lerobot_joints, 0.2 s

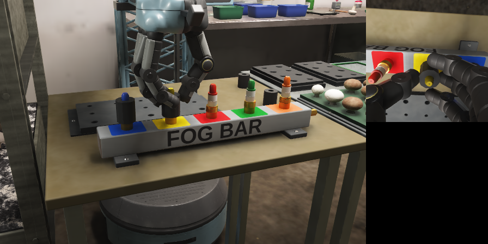R joints 9 51 -4 82 4 47 71, 826 -160 107, 0 0 -100, 7 -100 0, 26, tips 0 -22 175, 30 9 174, 0 27 179, -30 9 174. Torso joints 603. Camera 1384 -300 293, -89 25 -39, 27 96 0
{"j1.pos": 9.3, "j2.pos": 50.9, "j3.pos": -4.1, "j4.pos": 81.7, "j5.pos": 4.3, "j6.pos": 47.5, "j7.pos": 71.4, "grip.pos": 17, "thumb_x.pos": 0.0, "thumb_y.pos": -21.9, "thumb_z.pos": 174.8, "index_x.pos": 30.3, "index_y.pos": 8.7, "index_z.pos": 174.0, "middle_x.pos": 0.0, "middle_y.pos": 27.1, "middle_z.pos": 178.6, "ring_x.pos": -30.3, "ring_y.pos": 8.6, "ring_z.pos": 174.0, "t1.pos": 603.0}

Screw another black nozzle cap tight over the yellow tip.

{"j1.pos": 5.7, "j2.pos": 51.5, "j3.pos": -10.1, "j4.pos": 81.6, "j5.pos": 10.7, "j6.pos": 47.8, "j7.pos": 93.3, "grip.pos": 7, "thumb_x.pos": 0.0, "thumb_y.pos": -2.3, "thumb_z.pos": 166.3, "index_x.pos": 30.3, "index_y.pos": 9.3, "index_z.pos": 173.3, "middle_x.pos": 0.0, "middle_y.pos": 7.2, "middle_z.pos": 172.5, "ring_x.pos": -30.3, "ring_y.pos": 9.1, "ring_z.pos": 173.3, "t1.pos": 603.2}
